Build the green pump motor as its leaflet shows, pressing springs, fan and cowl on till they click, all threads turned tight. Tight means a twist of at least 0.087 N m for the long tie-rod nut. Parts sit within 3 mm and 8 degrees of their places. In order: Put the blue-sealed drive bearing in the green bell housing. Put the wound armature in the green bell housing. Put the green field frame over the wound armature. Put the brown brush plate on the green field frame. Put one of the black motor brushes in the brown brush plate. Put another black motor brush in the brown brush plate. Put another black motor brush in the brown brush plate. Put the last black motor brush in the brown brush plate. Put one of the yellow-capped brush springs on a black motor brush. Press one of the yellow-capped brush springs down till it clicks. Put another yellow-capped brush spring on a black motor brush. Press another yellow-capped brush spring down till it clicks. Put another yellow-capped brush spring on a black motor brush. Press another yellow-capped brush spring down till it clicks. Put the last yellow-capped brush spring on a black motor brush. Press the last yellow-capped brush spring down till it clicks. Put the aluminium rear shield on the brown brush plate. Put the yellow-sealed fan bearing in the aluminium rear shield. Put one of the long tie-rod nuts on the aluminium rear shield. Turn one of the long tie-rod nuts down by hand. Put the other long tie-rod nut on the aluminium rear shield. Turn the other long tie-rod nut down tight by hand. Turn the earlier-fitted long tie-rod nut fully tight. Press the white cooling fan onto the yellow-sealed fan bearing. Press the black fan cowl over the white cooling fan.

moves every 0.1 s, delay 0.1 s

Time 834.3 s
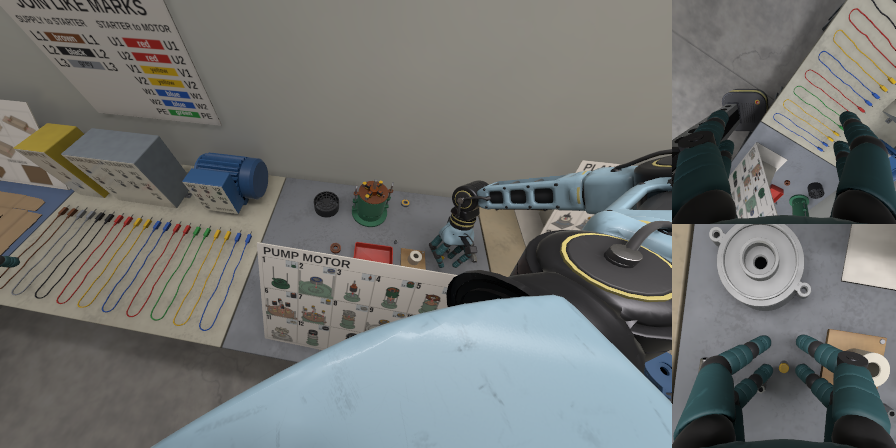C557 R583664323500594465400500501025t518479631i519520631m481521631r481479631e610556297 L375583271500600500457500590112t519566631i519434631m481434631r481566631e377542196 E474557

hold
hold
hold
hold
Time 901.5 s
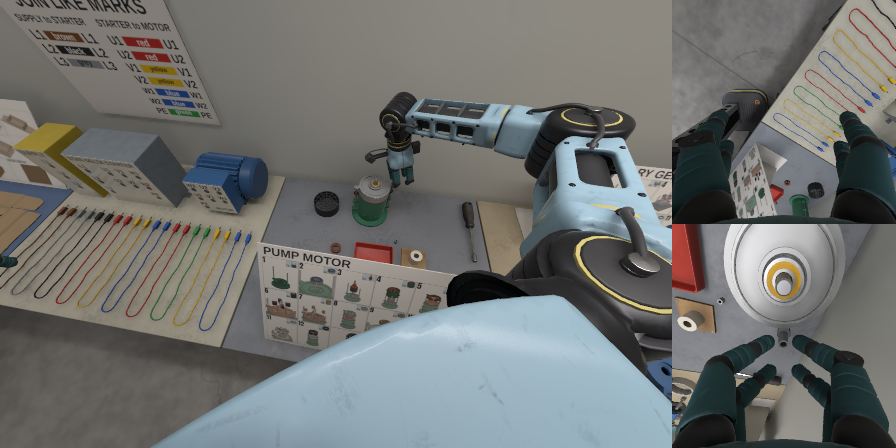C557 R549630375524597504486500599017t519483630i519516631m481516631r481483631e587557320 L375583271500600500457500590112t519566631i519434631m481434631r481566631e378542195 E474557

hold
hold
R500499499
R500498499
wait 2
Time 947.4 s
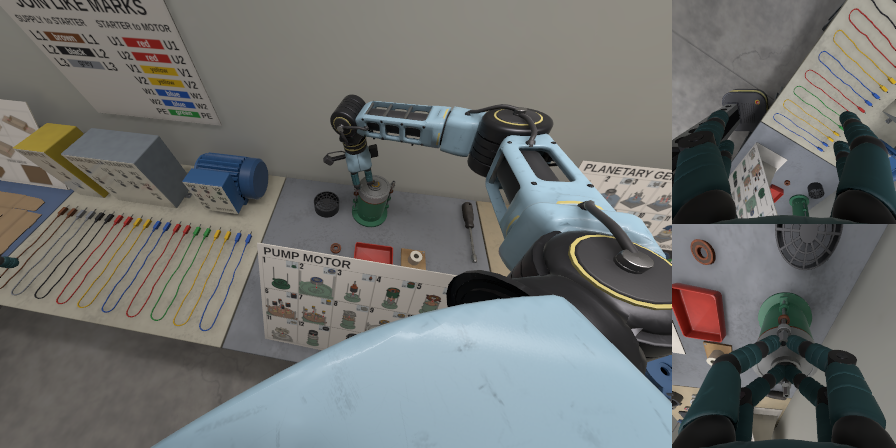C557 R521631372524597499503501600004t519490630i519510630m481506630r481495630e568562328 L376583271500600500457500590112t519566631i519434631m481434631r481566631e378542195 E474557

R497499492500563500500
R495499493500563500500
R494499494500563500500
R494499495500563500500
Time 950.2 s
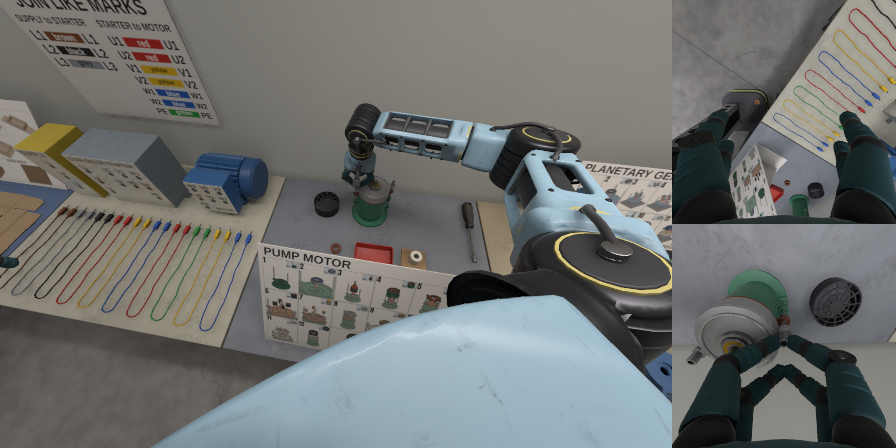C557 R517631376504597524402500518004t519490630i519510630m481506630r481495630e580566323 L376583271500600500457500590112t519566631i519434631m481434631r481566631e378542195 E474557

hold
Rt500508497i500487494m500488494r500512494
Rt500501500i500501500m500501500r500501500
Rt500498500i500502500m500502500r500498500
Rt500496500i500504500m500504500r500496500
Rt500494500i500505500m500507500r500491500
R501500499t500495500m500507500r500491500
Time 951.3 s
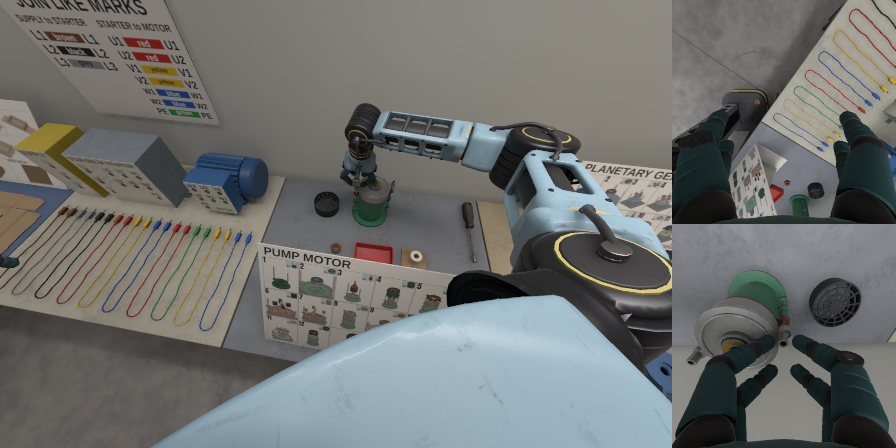C557 R517631376504597524402500518017t519484631i519516631m481515631r481485631e580566323 L376583271500600500457500590112t519566631i519434631m481434631r481566631e378542195 E474557

R495495498500447500500
R493495497500437500500m500501500
R493496496500433500500
R494497495500432500500
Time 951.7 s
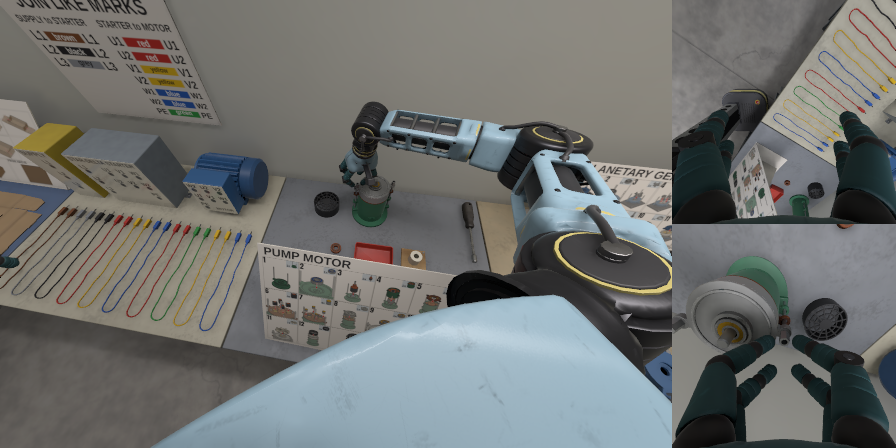C557 R515630376493597523405500468017t519483631i519516631m481516631r481484631e583565322 L376583271500600500457500590112t519566631i519434631m481434631r481566631e378542195 E474557

R495498494500432501500
R496499492500432501500
R498500491500432501500
R499500491500432500500
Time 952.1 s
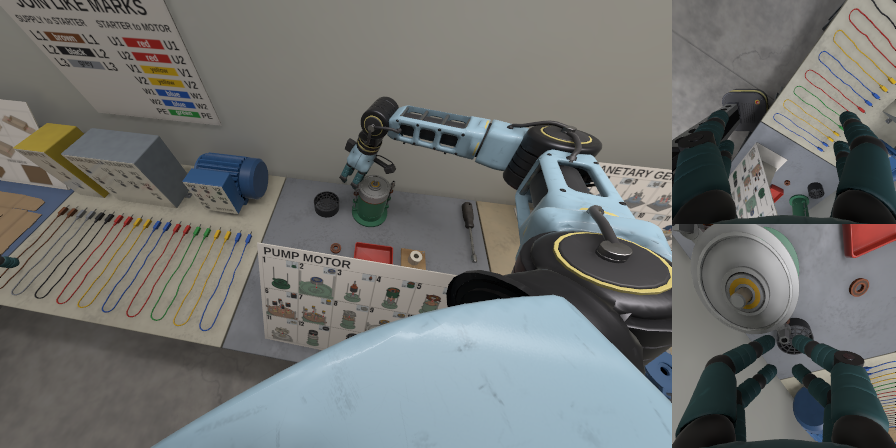C557 R513629374478597510457500410017t519483631i519516631m481517631r481484631e584565321 L375583271500600500457500590112t519566631i519434631m481434631r481566631e378542195 E474557

R501499491500432500500e485499508
R503499491500432500500
R504499492500432501500
R506500492500432501500
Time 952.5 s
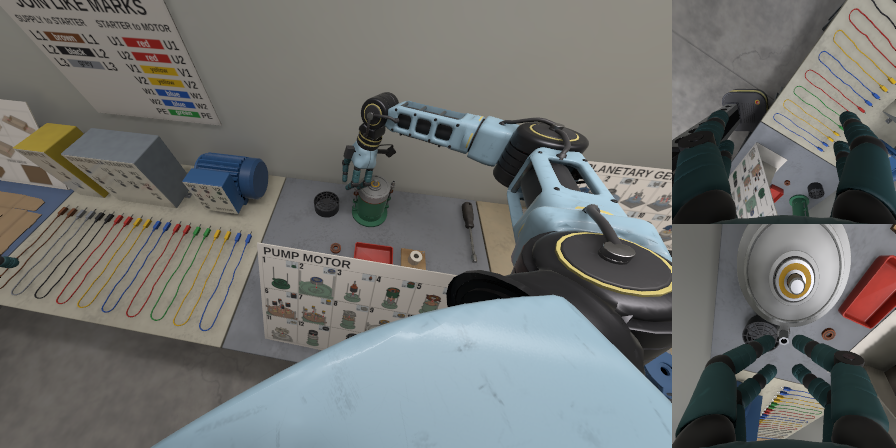C557 R512629370478597491535499406017t519483631i519516631m481517631r481484631e580565323 L375583271500600500457500590112t519566631i519434631m481434631r481566631e378542195 E474557

R507499493500431501500
R508499495500432500500
R508499496500432500500
R509499498500432500500
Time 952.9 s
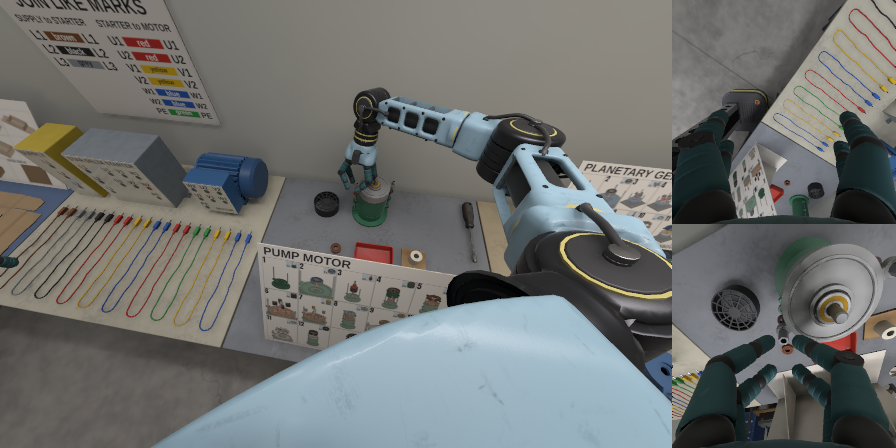C557 R515629368491597477592500461017t519483631i519516631m481517631r481484631e573565326 L376583271500600500457500590112t519566631i519434631m481434631r481566631e378542195 E474557

R509499500500432501500
R509500502500432501500
R508500503500432500500
R507499504500432500500
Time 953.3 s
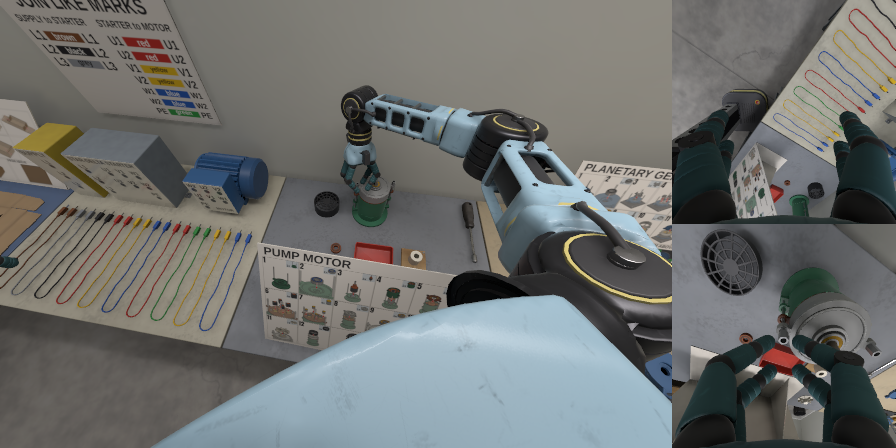C557 R518629368509597477592500539017t519483631i519516631m481517631r481484631e568564328 L376583271500600500457500590112t519566631i519434631m481434631r481566631e378542195 E474557

R506500505500432500500
R505501507500432500500
R503503507500432500500
R502504507500432500500
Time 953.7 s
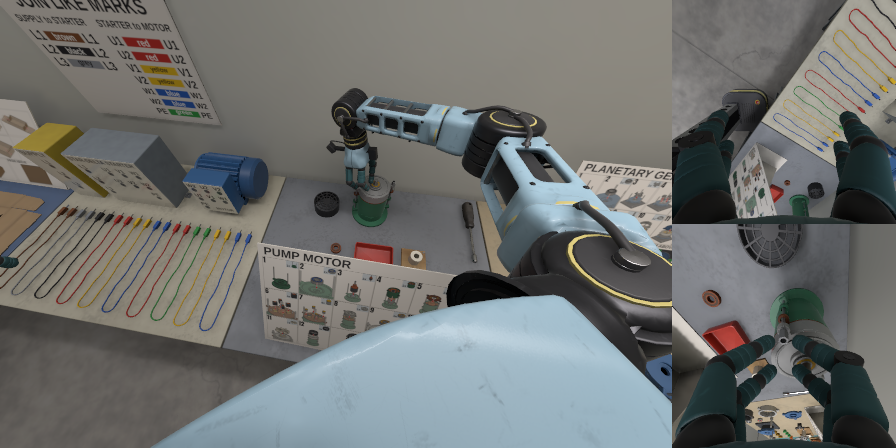C557 R520629370523597491535500593017t519483631i519516631m481517631r481484631e568563328 L376583271500600500457500590112t519566631i519434631m481434631r481566631e378542195 E474557

R501504506500444501500
R501502504500466500500
hold
hold
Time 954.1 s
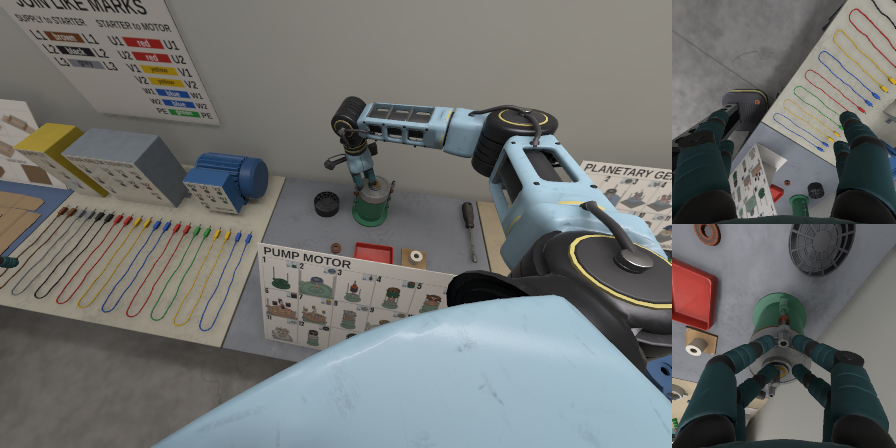C557 R520631373523597507469500595017t519483631i519516631m481517631r481484631e571562328 L376583271500600500457500590112t519566631i519434631m481434631r481566631e378542195 E474557

R500500499
hold
hold
hold
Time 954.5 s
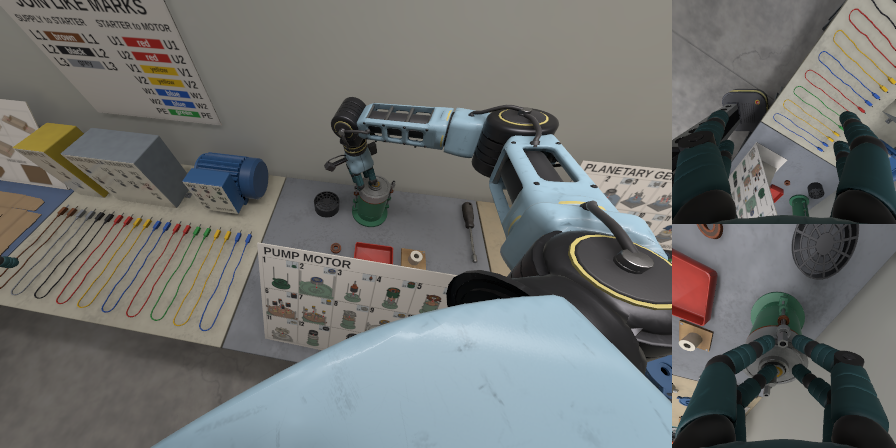C557 R520631373523597508467500594017t519483631i519516631m481517631r481484631e571562328 L376583271500600500457500590112t519566631i519434631m481434631r481566631e378542195 E474557

Rt500504500i500496500m500496500r500504500
hold
Rt500504500i500496500m500496500
Rt500504500i500496500m500496500r500504500
Rt500504500i500496500m500496500r500504500
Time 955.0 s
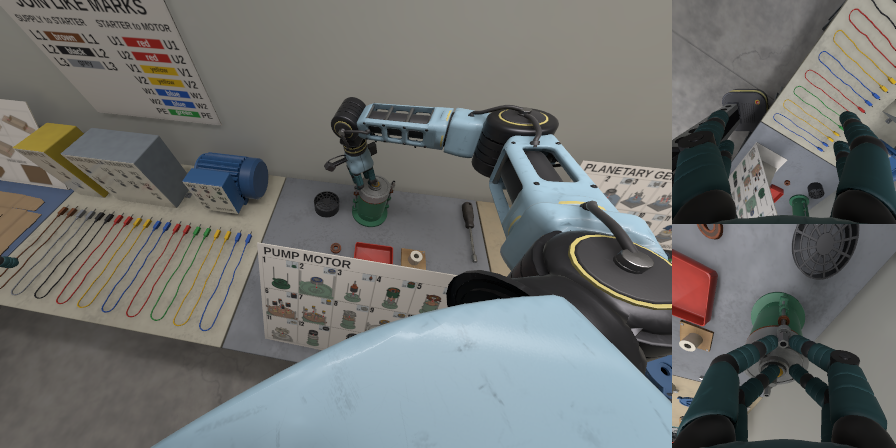C557 R520631373523597508467500594009t519487631i519512631m481513631r481488631e571562328 L376583271500600500457500590112t519566631i519434631m481434631r481566631e378542195 E474557

Rt500499500i500496500m500496500r500504500
Ri500501500m500496500r500504500
Rm500496501r500504501
Rm500496501r500504501
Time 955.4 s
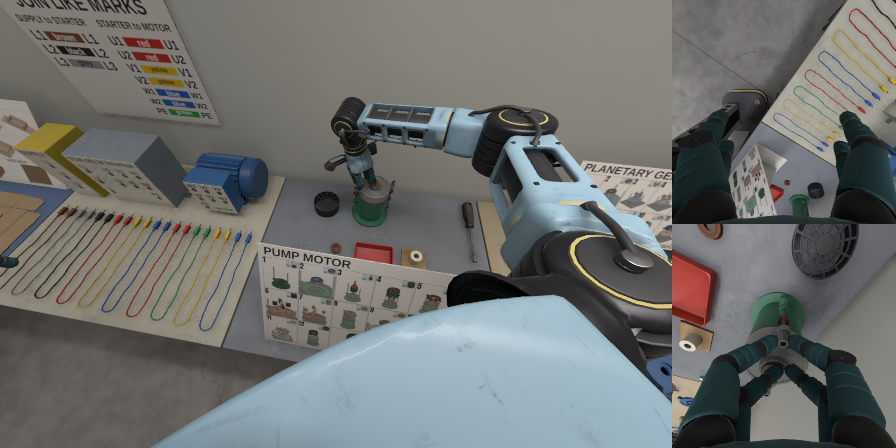C557 R520631373523597508467500594009t519487631i519512631m481508631r481492631e571562328 L376583271500600500457500590112t519566631i519434631m481434631r481566631e378542195 E474557

Rt500503499i500494498m500496498r500503498
Rt500510496i500484494m500487493r500513493
Rt500516493i500476488m500478487r500521487
R502499497500510501500t500517492i500475486m500477486r500523486
R502499495500530501500e493499502
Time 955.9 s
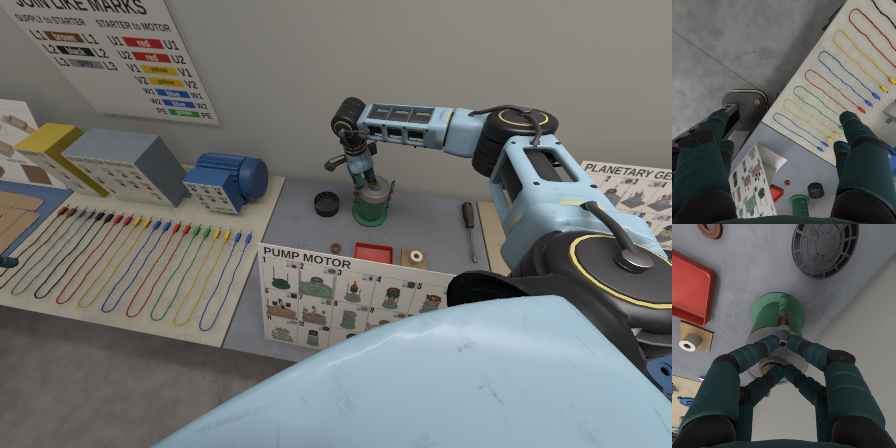C557 R520631373523597508467500594004t519489630i519509631m481505630r481495630e571562328 L376583271500600500457500590112t519566631i519434631m481434631r481566631e378542195 E474557

R502499492500548501500
R501499491500559500500t500515493
R499499491500562500500
R498499491500563500500
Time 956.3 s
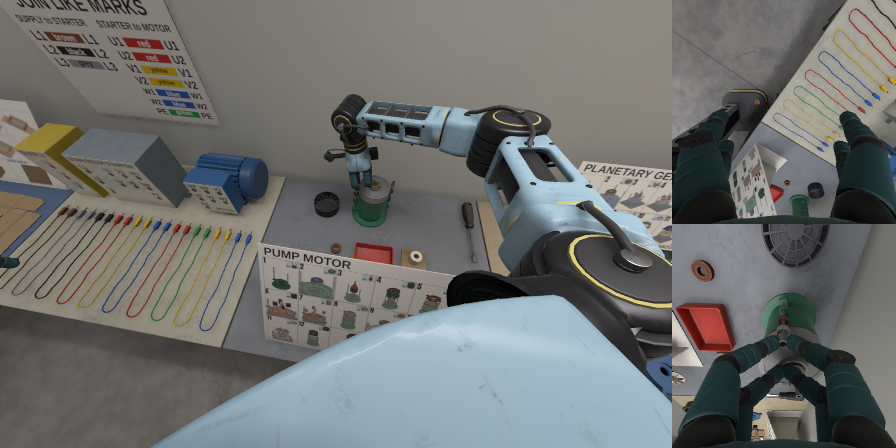C557 R521631371523597495521500598004t519489630i519509631m481505630r481495630e569562328 L376584271500600500457500590112t519566631i519434631m481434631r481566631e378542195 E474557

R497499492500563500500
R495499493500563500500
R494499494500563500500
R494499495500563500500
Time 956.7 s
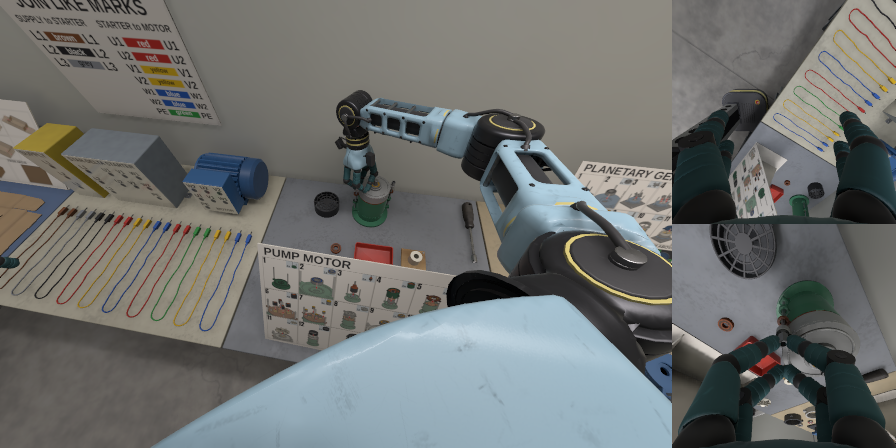C557 R519631368513597480582500557004t518489630i519509631m481505630r481495630e568564328 L376584271500600500457500590112t519566631i519434631m481434631r481566631e378542195 E474557

R493499497500563500500
R493499499500563500500
R493499500500563500500
R493499502500563500500
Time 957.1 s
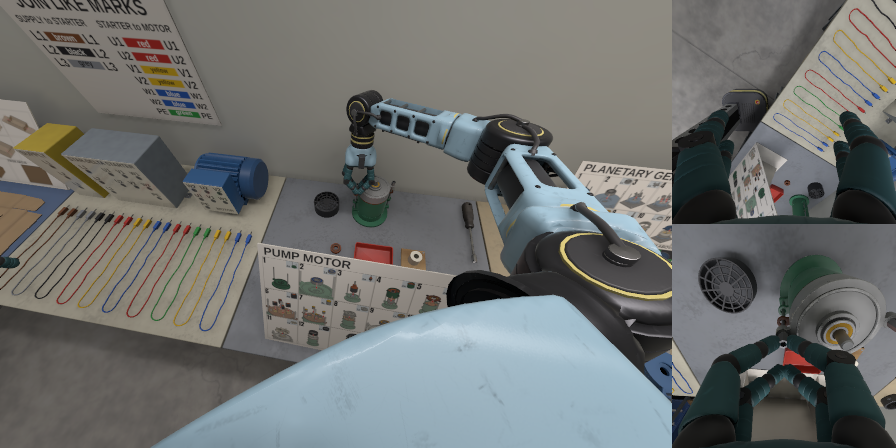C557 R516631367496597476599500486004t518489630i519510631m481505630r481495630e571566327 L376584271500600500457500590112t519566631i519434631m481434631r481566631e378542195 E474557

R494499503499563500500
R495499505499563500500
R496499506500563500500e517497494
R497499506500563500500
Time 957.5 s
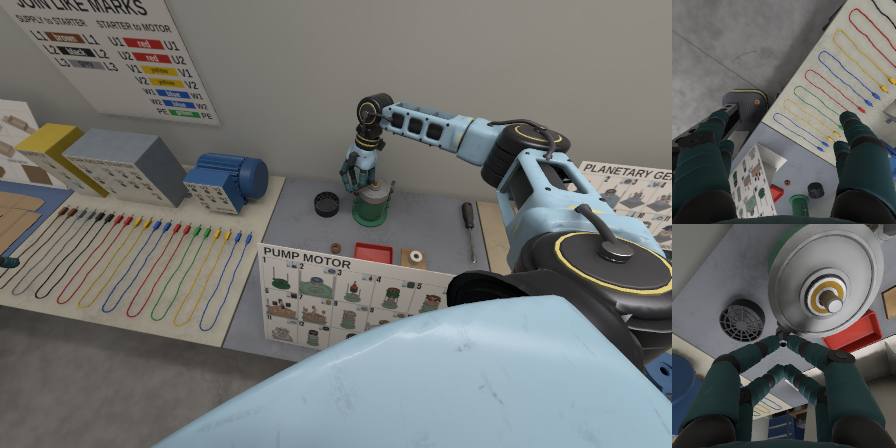C557 R513631369481597484563500423004t518489630i519510631m481505630r481495630e577567324 L376584271500600500457500590112t519566631i519434631m481434631r481566631e378542195 E474557

R498499507500563500500
R500499508500563500500
R502499508500563500500
R503499507500563500500
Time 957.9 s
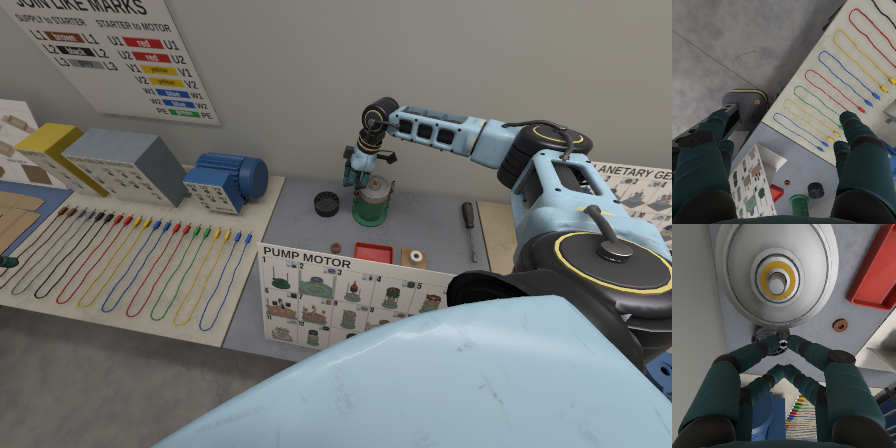C557 R512631372476597501494500400004t518489630i519510631m481505630r481495630e582565322 L376583271500600500457500590112t519566631i519434631m481434631r481566631e378542195 E474557

R505499507500563500500
R506499506500563500500
R507499505500563500500
R508499504500563500500
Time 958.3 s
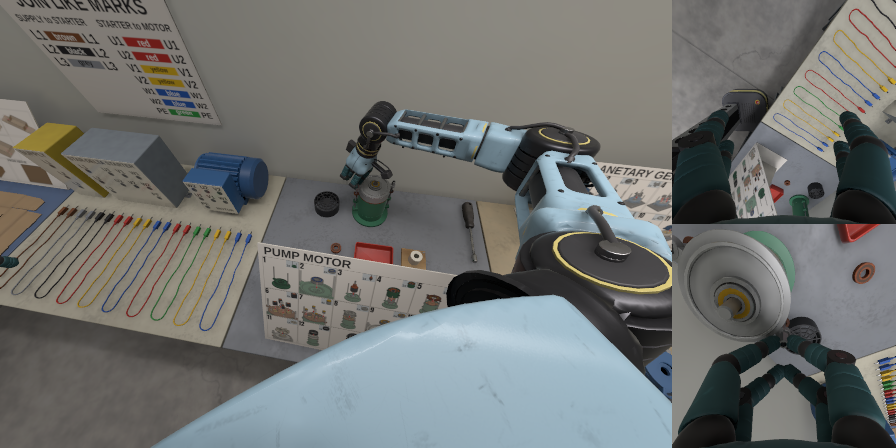C557 R513631375483597517428500431004t518490630i519510631m481505630r481495630e584565321 L376583271500600500457500590112t519566631i519434631m481434631r481566631e378542195 E474557

R509499502500563500500e490501505
R509499501500563500500
R508499500501552500500
R506499499501532500500
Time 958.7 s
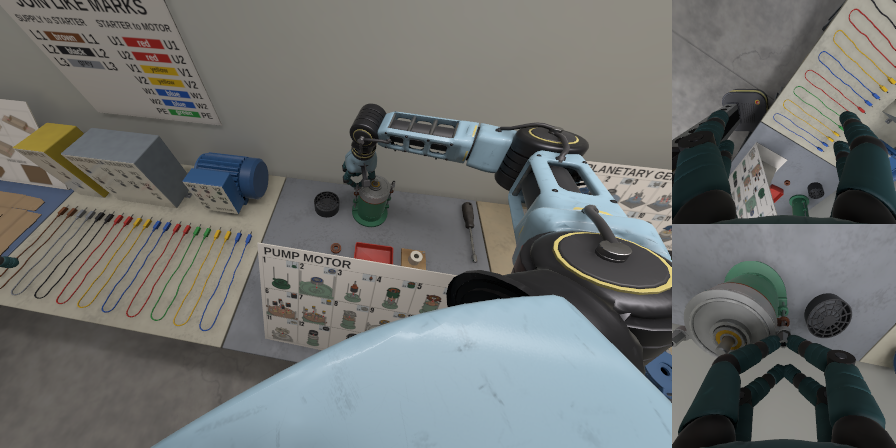C557 R516631376499597524400500498004t518490630i519510631m481505630r481495630e582566322 L376583271500600500457500590112t519566631i519434631m481434631r481566631e378542195 E474557

hold
hold
hold
hold
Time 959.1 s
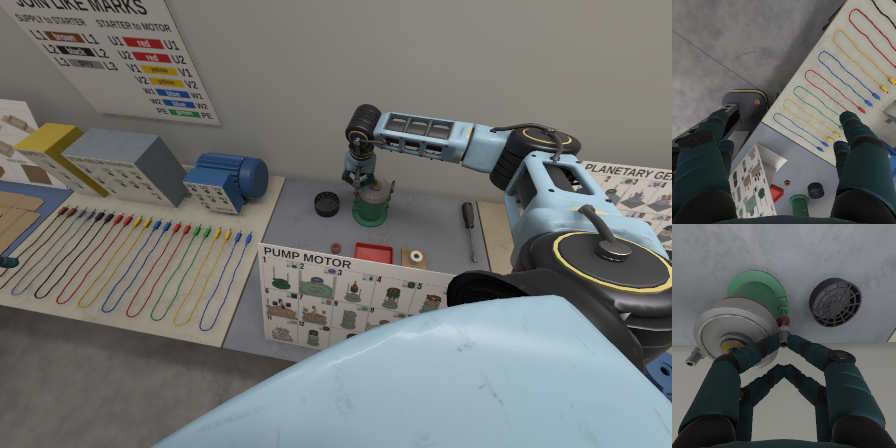C557 R517631376504597524402500517004t519490630i519510631m481505630r481495630e580567323 L376583271500600500457500590112t519566631i519434631m481434631r481566631e378542195 E474557

Rt500507497i500486494m500488494r500512494
Rt500501500i500501500m500499500r500499500
Rt500498500i500502500m500502500r500498500
Rt500496500i500504500m500504500r500496500
Rt500494500i500504499m500509500r500492500
Rt500496500i500504499
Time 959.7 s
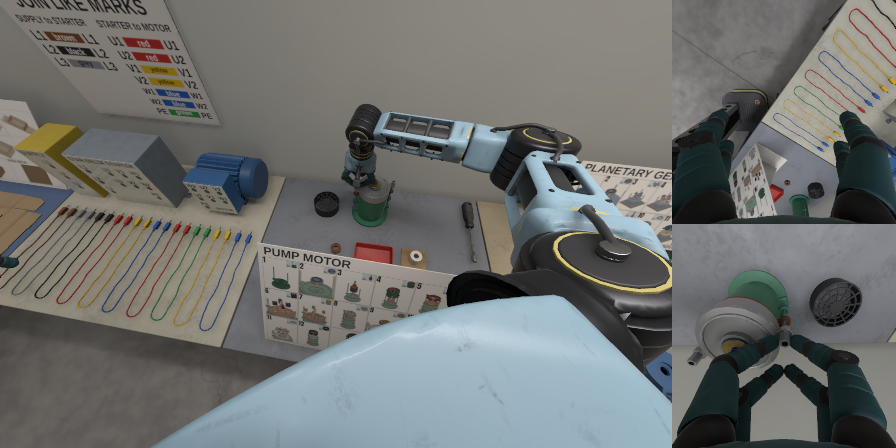C557 R517631376504597524401500517012t519486630i519514631m481510631r481490631e580567323 L376583271500600500457500590112t519566631i519434631m481434631r481566631e378542195 E474557

Rt500497501i500502500m500506500r500494500
Rm500504500
R499499499500488500500t500498501m500502500
R497497499500467500500t500497501
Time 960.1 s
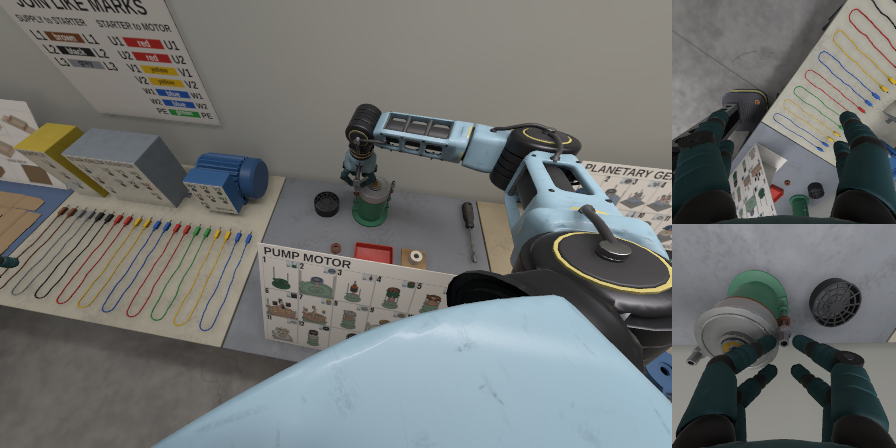C557 R517631376504597524401500517016t519485630i519517631m481516631r481484631e580567323 L376583271500600500457500590112t519566631i519434631m481434631r481566631e378542195 E474557

R495496498500447500500
R493495497500436500500
R493496496500433500500t500501500
R494498494500432500500
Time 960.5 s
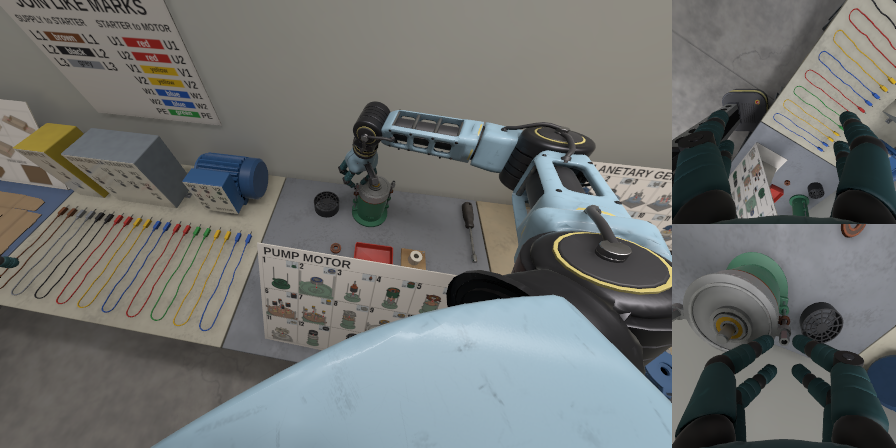C557 R515630375490597522409500458018t519482631i519517631m481516631r481484631e583566321 L375583271500600500457500590112t519566631i519434631m481434631r481566631e378542195 E474557

R495499493500432501500
R496499492500432501500e498496502
R498499492500432501500
R499499492501432501500
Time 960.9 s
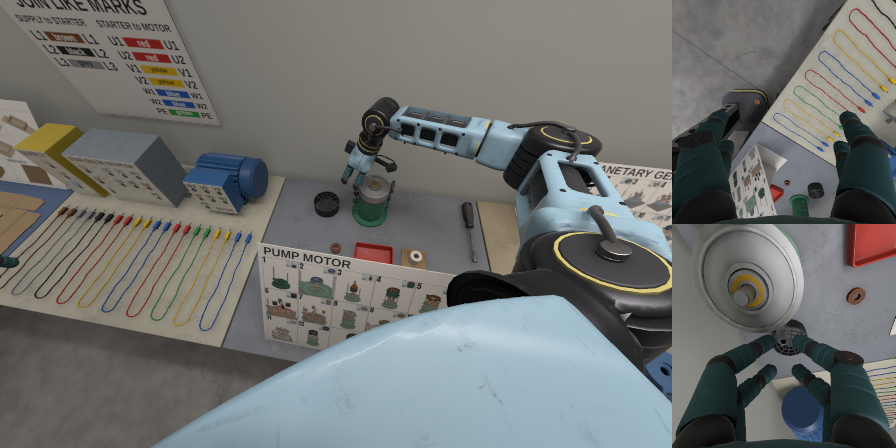C557 R512629373477597507467499406017t519483631i519516631m481516631r481484631e584565321 L375583271500600500457500590112t519566631i519434631m481434631r481566631e378542195 E474557

R501499491501432500500
R502499491501432500500
R504499491500432500500
R506500492500432500500
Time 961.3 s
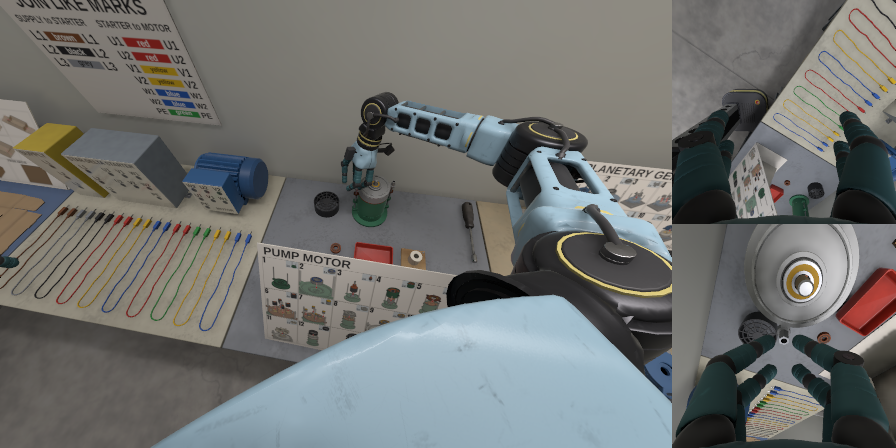C557 R513629370479597489545500411017t519483631i519516631m481516631r481484631e580565323 L376583271500600500457500590112t519566631i519434631m481434631r481566631e378542195 E474557

R507500494500432501500
R508500495500432501500
R508499496500432500500
R509499498501432500500
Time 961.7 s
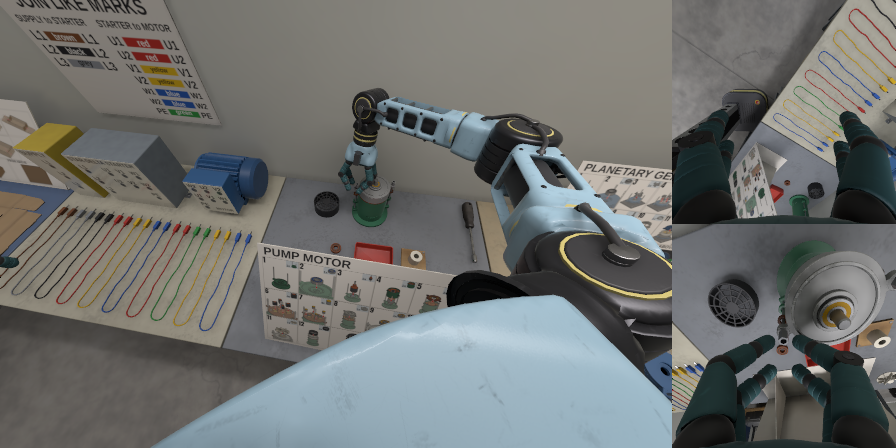C557 R515629368492597476596500470017t519483631i519516631m481516631r481484631e574565326 L376583271500600500457500590112t519566631i519434631m481434631r481566631e378542195 E474557

R509499500501432500500
R509499502500432500500
R508500503500432500500
R507499504500432500500
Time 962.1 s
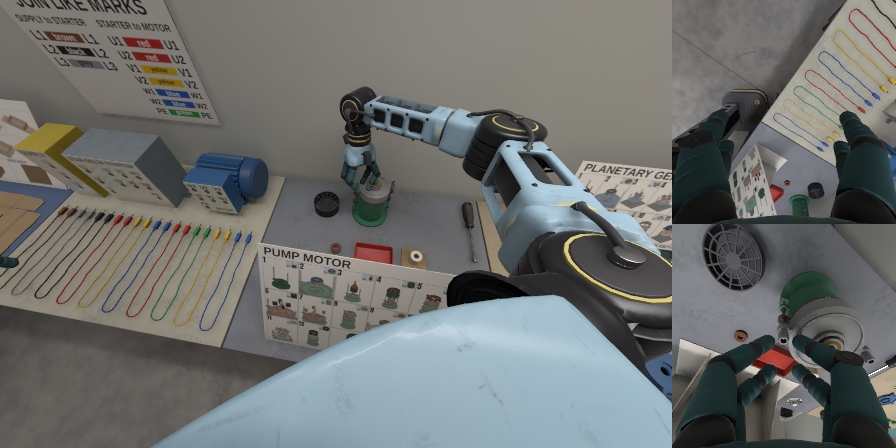C557 R518629368511597479587500548017t519483631i519516631m481516631r481484631e568564328 L376583271500600500457500590112t519566631i519434631m481434631r481566631e378542195 E474557

R506500505500432500500
R505501507500432500500
R503503507500432500500
R502504507500432500500
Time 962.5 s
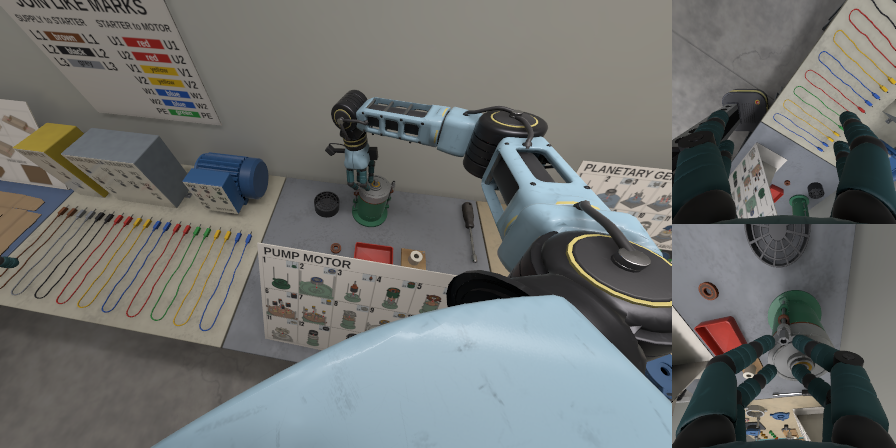C557 R520630371523597494525500597017t519483631i519516631m481516631r481484631e568563328 L376583271500600500457500590112t519566631i519434631m481434631r481566631e378542195 E474557

R501504506500444500500
R501502504500466500500
hold
hold
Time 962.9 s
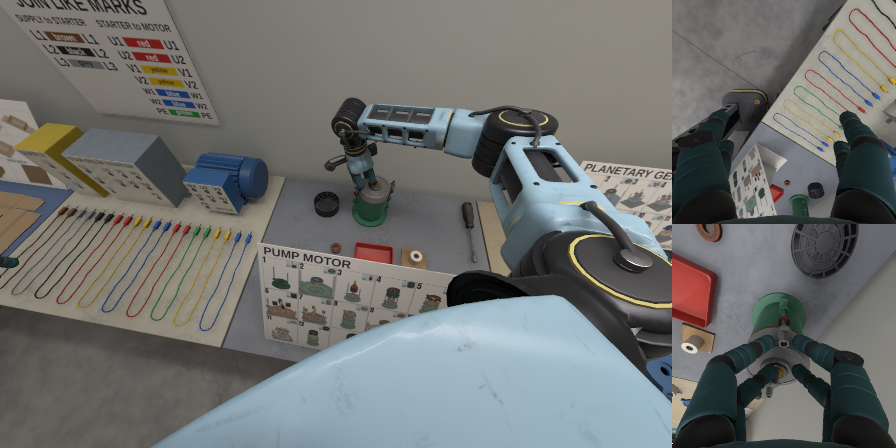C557 R520631373523597508467500594017t519483631i519516631m481516631r481484631e571562328 L376583271500600500457500590112t519566631i519434631m481434631r481566631e378542195 E474557

hold
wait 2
R500499499501499500500
hold
hold
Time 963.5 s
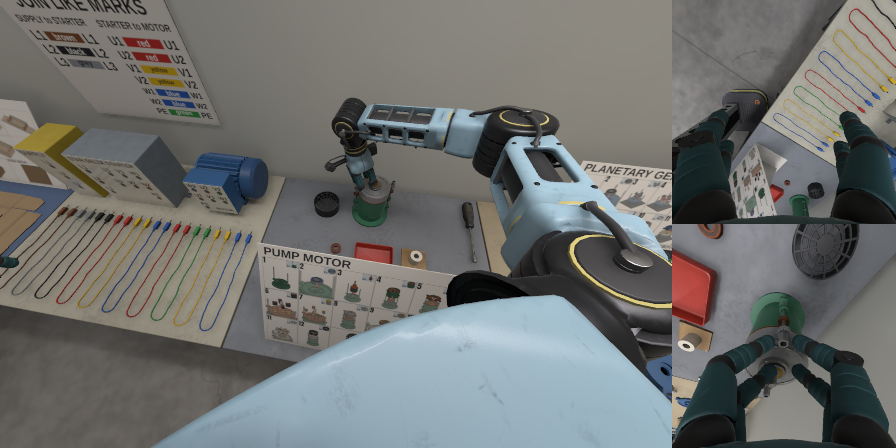C557 R520631373523597508466500594017t519483631i519516631m481516631r481484631e571562327 L376583271500600500457500590112t519566631i519434631m481434631r481566631e378542195 E474557

hold
Rt500505500i500495500m500496500r500504500
hold
Rt500505500i500495500m500496500
Rt500505500i500495500m500495500r500504500
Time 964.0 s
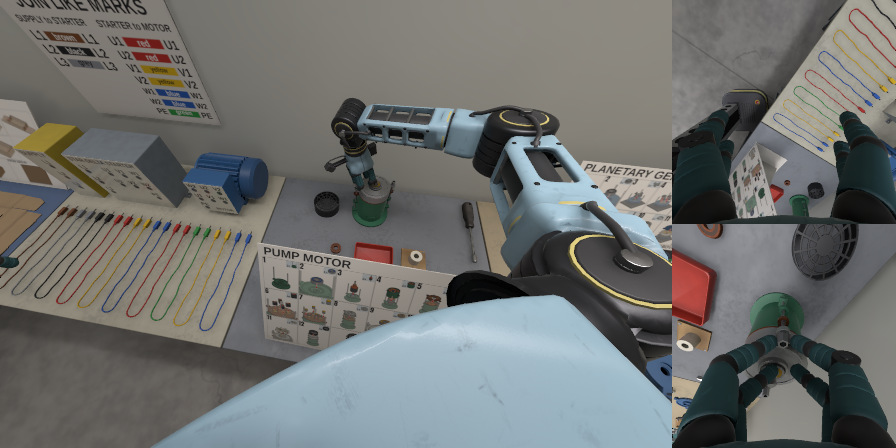C557 R520631373523597509465500594011t519487631i519513631m481514631r481486631e571562327 L376583271500600500457500590112t519566631i519434631m481434631r481566631e378542195 E474557

Rt500500499i500495500r500504500
Rt500500499i500500499m500495500r500504500
R501500499i500500499m500495500r500504500
Rm500495500r500504500
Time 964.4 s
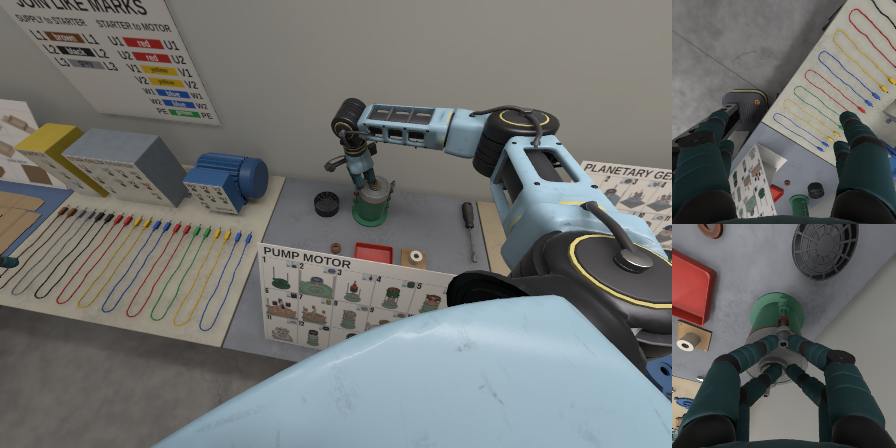C557 R520631373523597509465500594008t519487631i519511632m481509631r481491631e571562328 L376583271500600500457500590112t519566631i519434631m481434631r481566631e378542195 E474557

Rr500504500
Rt500503499i500494498m500495498r500504498
R501499499t500510496i500485493m500486492r500513493
Rt500515493i500476488m500478486r500521487
R501499499500504501500t500515492i500476486m500477485r500522486
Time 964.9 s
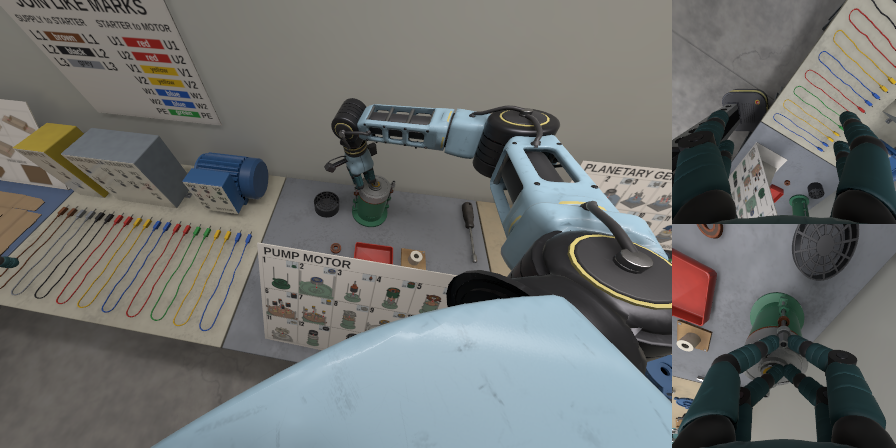C557 R520631373523597509465500594005t519489630i519510630m481505630r481494630e571562327 L376583271500600500457500590112t519566631i519434631m481434631r481566631e378542195 E474557

R502499496500521501500t500515493i500476487r500522487e493498503
R502499494500541501500m500478486
R501499492500555500500
R500499491500561500500
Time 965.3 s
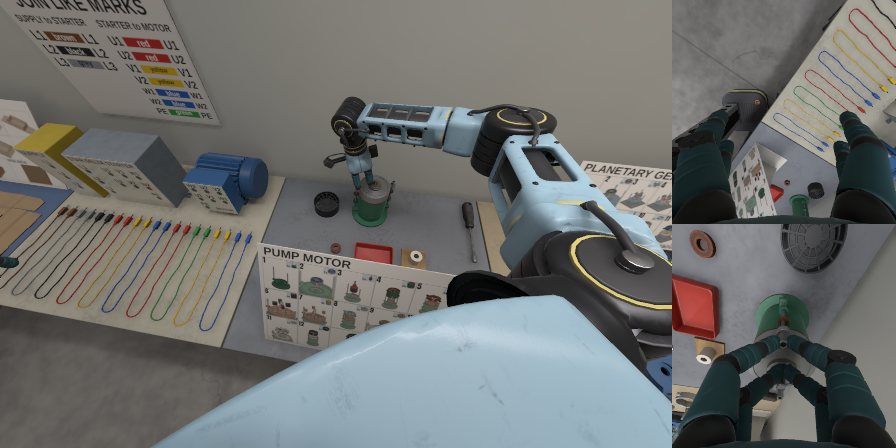C557 R521631372523597502494500600004t519490630i519510630m481505630r481494630e570562328 L376583271500600500457500590112t519566631i519434631m481434631r481566631e378542195 E474557

R498499491499563500500
R497498491500563500500
R496499492500563500500
R495499493500563500500
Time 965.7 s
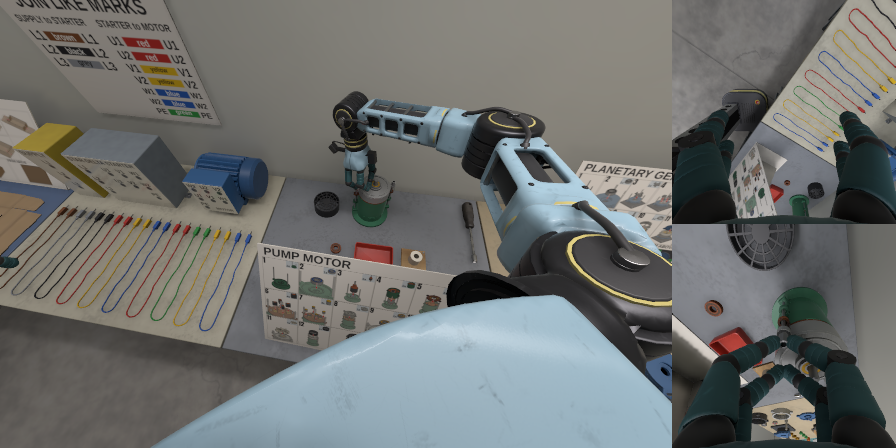C557 R520631369519597485563500578004t519490630i519510630m481505630r481494630e567563328 L376583271500600500457500590112t519566631i519434631m481434631r481566631e378542195 E474557

R494498495500563500500
R493499496500563500500
R492499498500563500500
R492499499500563501500
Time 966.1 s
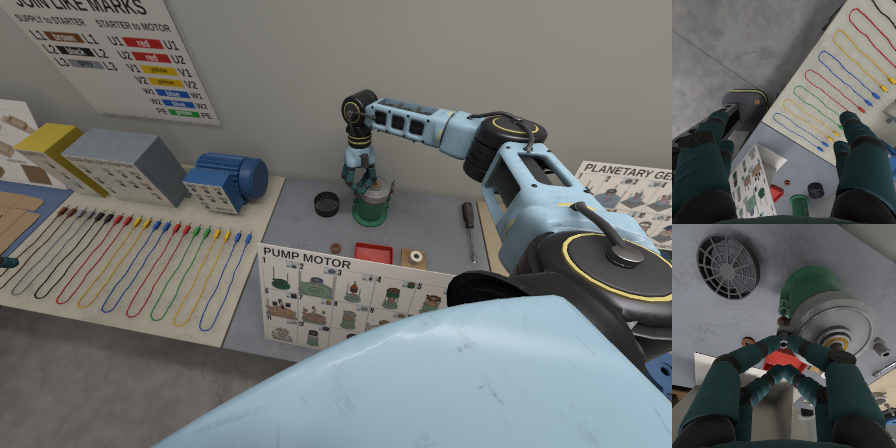C557 R517631367504597476599500514004t519490630i519510630m481505630r481494630e569565327 L376583271500600500457500590112t519566631i519434631m481434631r481566631e378542195 E474557

R493498500500563501500
R493498502500563501500
R494498503500563500500
R494499504500563500500
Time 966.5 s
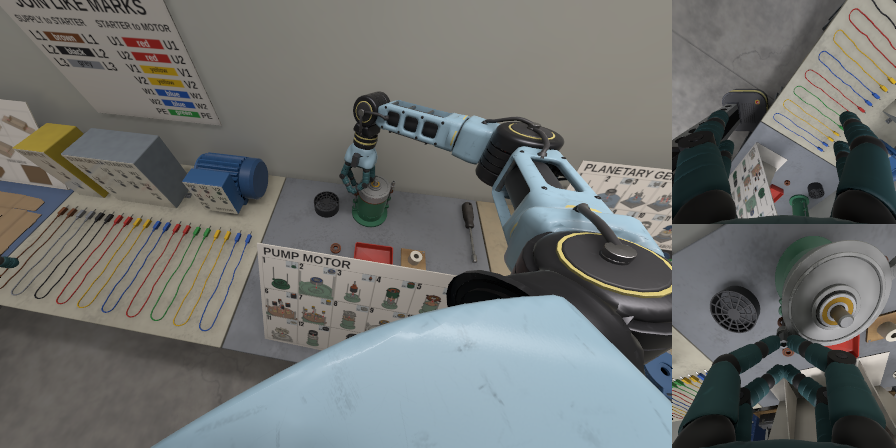C557 R514631368486597480582500443004t519490630i519510631m481505630r481494630e574566325 L376583271500600500457500590112t519566631i519434631m481434631r481566631e378542195 E474557

R496499506500563500500
R497498507500563500500e515496494
R499498507500563501500e513495495
R500498507500563501500
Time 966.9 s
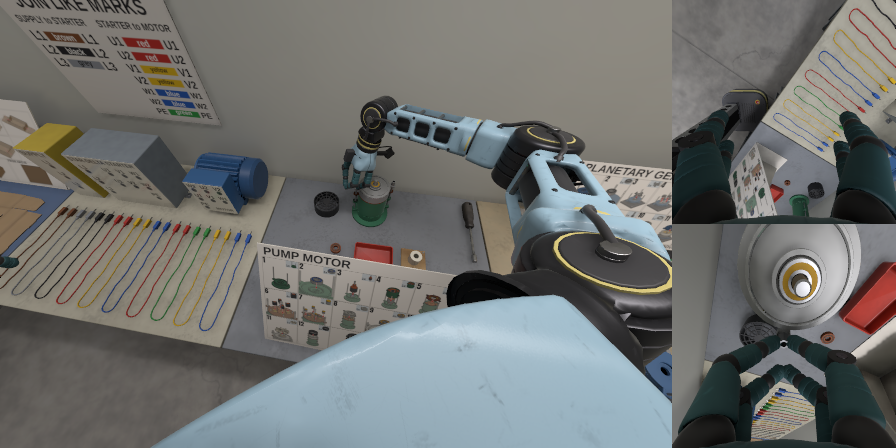C557 R512631371477597495522500402004t519490630i519510631m481505630r481494630e580566323 L375583271500600500457500590112t519566631i519434631m481434631r481566631e378542195 E474557

R502499507500563501500
R503499507500563500500
R504498506500563500500
R505498505500563500500
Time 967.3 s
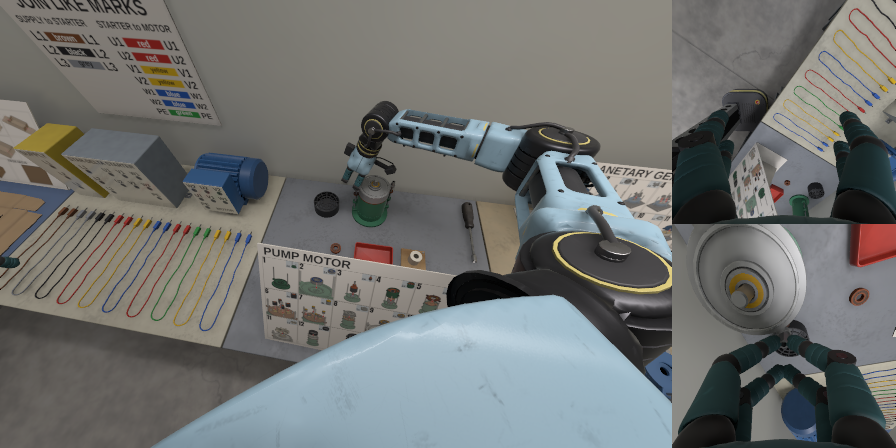C557 R512631374479597512450500414004t519490630i519510631m481505630r481494630e584565321 L375584271500600500457500590112t519566631i519434631m481434631r481566631e378542195 E474557

R507498504500563501500
R508498503500563501500
R508498501500563500500
R508499500500560500500e484502508
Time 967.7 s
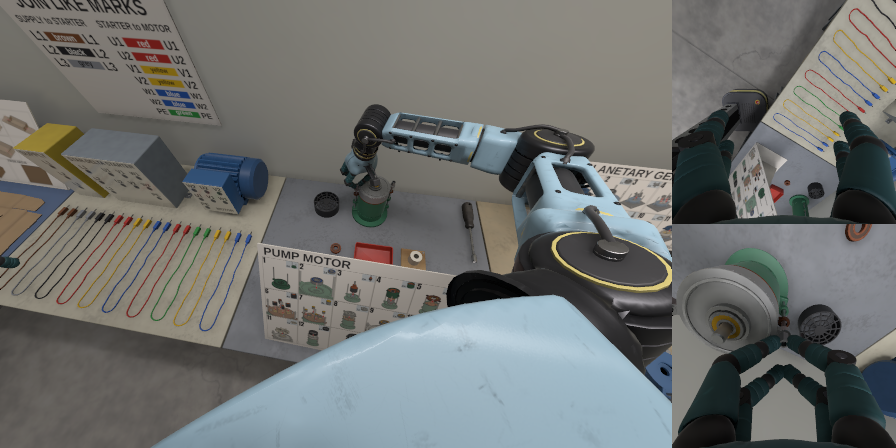C557 R515631376492597523405500470004t519490630i519510631m481505630r481494630e583566321 L376584271500600500457500590112t519566631i519434631m481434631r481566631e378542195 E474557

R506498499500543500500e488501506
hold
hold
hold
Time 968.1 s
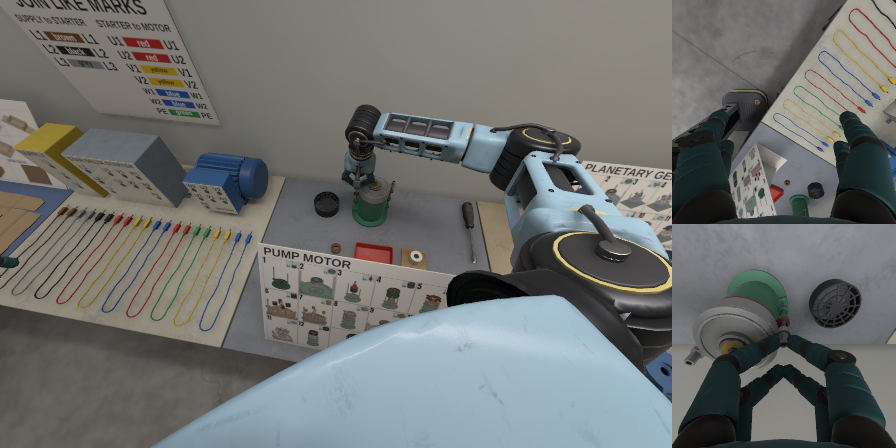C557 R517631376504597524401500516004t519490630i519510631m481505630r481494630e580567323 L376583271500600500457500590112t519566631i519434631m481434631r481566631e378542195 E474557

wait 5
R501497499
hold
hold
Rt500507497i500487494m500488494r500512494
Rt499500500i500501500m500499500r500499500
Rt500498500i500502500m500502500r500498500
Rt500496500i500504500m500504500r500496500
Rt500496500i500504500m500504500r500496500
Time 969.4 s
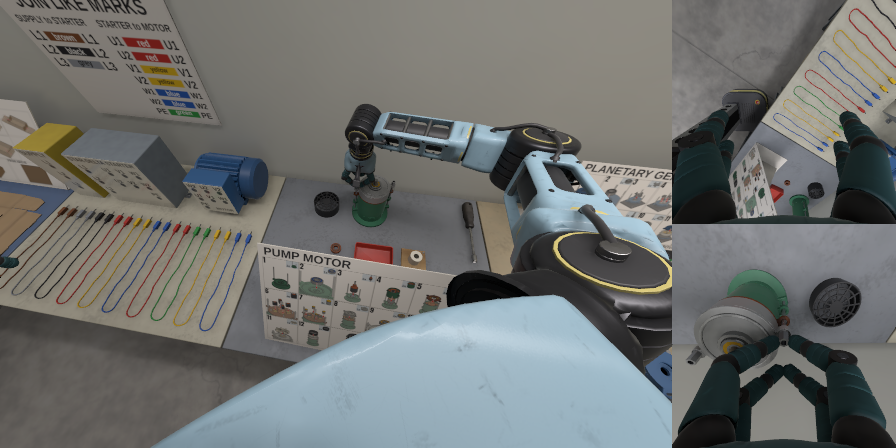C557 R517630376504597524401500517008t518488631i519512631m481506631r481492630e580567323 L376583271500600500457500590112t519566631i519434631m481434631r481566631e378542195 E474557

hold
Rt500499500m500507500r500495500
Rm500507500r500495500
R499499498500488500500t500499500
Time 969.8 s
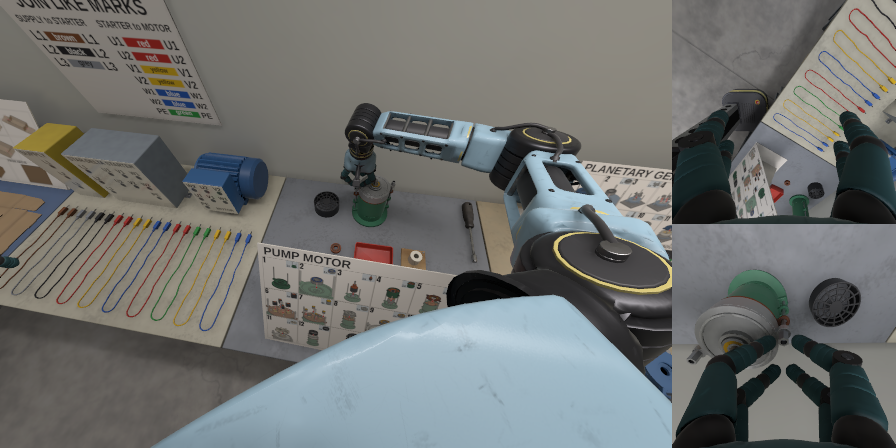C557 R517630376504597524401500517015t518484631i519516631m481511631r481488630e580567323 L376583271500600500457500590112t519566631i519434631m481434631r481566631e378542195 E474557

R496497498500466500500
R494495498500445500500
R493495497500434500500r500499501
R494496496500430500500
